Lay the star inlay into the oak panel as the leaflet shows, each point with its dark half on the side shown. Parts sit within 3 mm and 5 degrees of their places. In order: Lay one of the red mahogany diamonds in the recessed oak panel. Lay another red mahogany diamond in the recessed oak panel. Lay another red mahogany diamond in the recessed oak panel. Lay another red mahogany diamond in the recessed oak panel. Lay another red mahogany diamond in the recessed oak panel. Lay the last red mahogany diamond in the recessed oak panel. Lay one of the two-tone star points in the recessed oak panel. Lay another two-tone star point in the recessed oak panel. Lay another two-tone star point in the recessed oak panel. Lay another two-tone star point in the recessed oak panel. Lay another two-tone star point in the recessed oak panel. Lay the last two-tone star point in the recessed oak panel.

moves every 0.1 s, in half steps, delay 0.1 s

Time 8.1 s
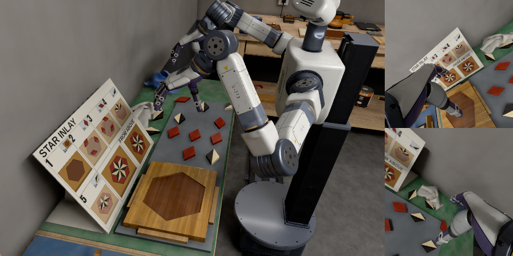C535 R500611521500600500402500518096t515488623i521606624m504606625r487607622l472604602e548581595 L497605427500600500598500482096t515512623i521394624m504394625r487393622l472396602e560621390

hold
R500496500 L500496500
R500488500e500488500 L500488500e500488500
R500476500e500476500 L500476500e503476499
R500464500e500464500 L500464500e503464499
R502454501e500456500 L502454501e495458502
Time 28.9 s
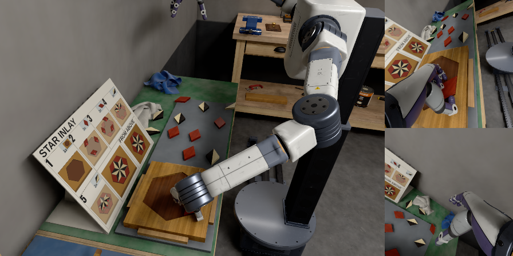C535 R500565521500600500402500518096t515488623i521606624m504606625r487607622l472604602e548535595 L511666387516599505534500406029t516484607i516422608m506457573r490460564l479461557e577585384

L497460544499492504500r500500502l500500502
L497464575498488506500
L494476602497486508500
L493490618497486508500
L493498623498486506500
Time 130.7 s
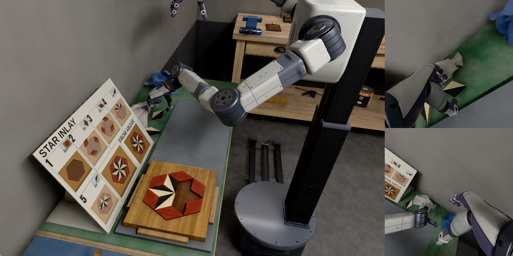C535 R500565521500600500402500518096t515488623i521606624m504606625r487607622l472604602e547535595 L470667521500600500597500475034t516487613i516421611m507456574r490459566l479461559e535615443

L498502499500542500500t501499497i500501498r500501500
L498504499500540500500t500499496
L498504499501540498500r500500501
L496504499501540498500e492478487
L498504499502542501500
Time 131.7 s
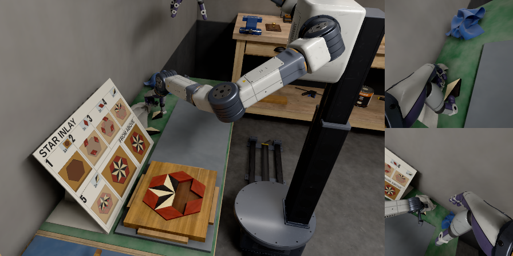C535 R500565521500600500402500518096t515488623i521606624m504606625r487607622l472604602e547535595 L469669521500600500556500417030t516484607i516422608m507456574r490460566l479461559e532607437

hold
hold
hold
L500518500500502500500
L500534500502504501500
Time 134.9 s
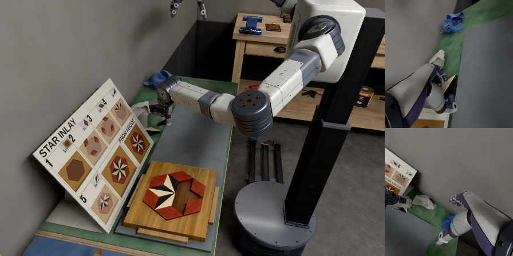C535 R500565521500600500402500518096t515488623i521606624m504606625r487607622l472604602e547535595 L480660483500600497543498410024t517480607i517427608m507455563r490458557l478458551e546598408

L533502389498504499500e555464439
L533500389498504499500
L533502389496504499500
L530500390498504499500
L530500390498504499500
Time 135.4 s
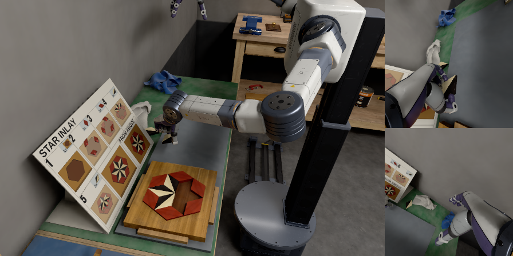C535 R500565521500600500402500518096t515488623i521606624m504606625r487607622l472604602e547535595 L489660452499600495539495408024t517480607i517427608m507455563r490458556l478458551e563588391

L533500389498504499500
L533500389498504499500
L533500387496504499500
L531500388496504499500
L529504394498504499500
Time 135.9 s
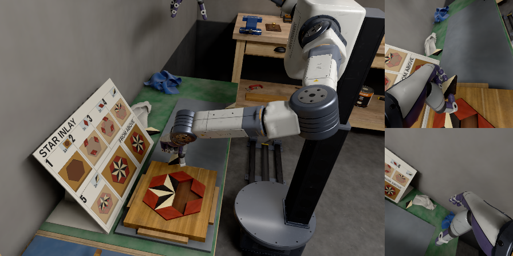C535 R500565521500600500402500518096t515488623i521606624m504606625r487607622l472604602e547535595 L497659427499600493536494407024t517480607i517427608m507455563r490458556l478458551e573581384

L527508406498504499500
L522512425498504499500
L514516448
L508516471498502499500
L504510489
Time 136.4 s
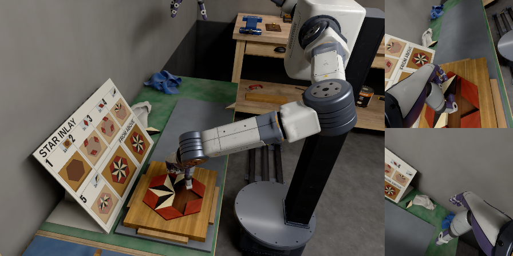C535 R500565521500600500402500518096t515488623i521606624m504606625r487607622l472604602e547535595 L502662407499600492534493406024t517480607i517427608m507455563r490458556l478458551e579575382

hold
hold
L501508503499500502500
L501516503499500504500
L502516501
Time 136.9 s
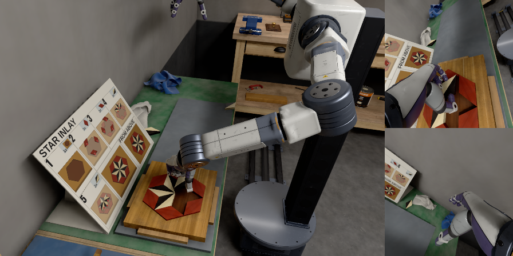C535 R500565521500600500402500518096t515488623i521606624m504606625r487607622l472604602e547535595 L502664407499600491533492406024t517480607i517427608m507455563r490458556l478458551e579576382

L502512501499500502500
L505506504
L506504508
L504504506504500495500
L502504501510500491500
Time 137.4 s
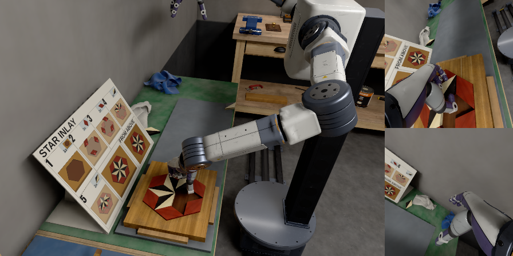C535 R500565521500600500402500518096t515488623i521606624m504606625r487607622l472604602e547535595 L503666407498600491533492406024t517480607i517427608m507455563r490458556l478458551e579576382

L498506499515500488500
L498504499515500488500
L500502500509500493500
hold
hold
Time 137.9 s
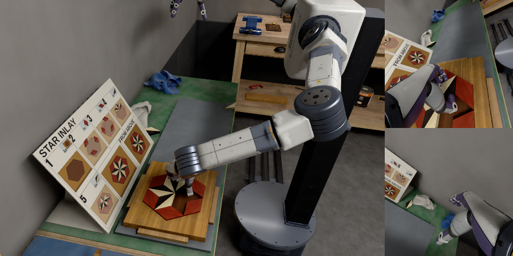C535 R500565521500600500402500518096t515488623i521606624m504606625r487607622l472604602e547535595 L503667407506600500533498406024t516480607i517427608m507455563r490458556l478458551e576580383

Lt501492498i500508498r500499500
Lt500497499i500503499r500499500
Lt500501500i500499500r500501500
Lt499503500i500497500r500501500
Lt499505500i500495500
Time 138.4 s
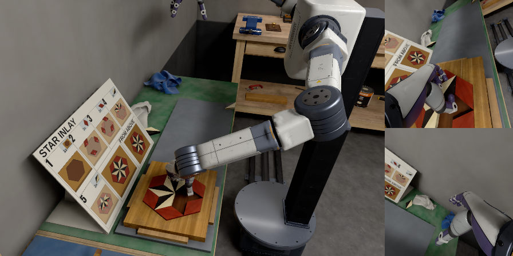C535 R500565521500600500402500518096t515488623i521606624m504606625r487607622l472604602e547535595 L503667408506600500533498406024t516481607i517427608m507455563r490458556l478458551e576580383

Lm500500501
Lt500502500i500497500
Li500498500
L498498499
L500486500
L498474506m500501501r500500502l500501501
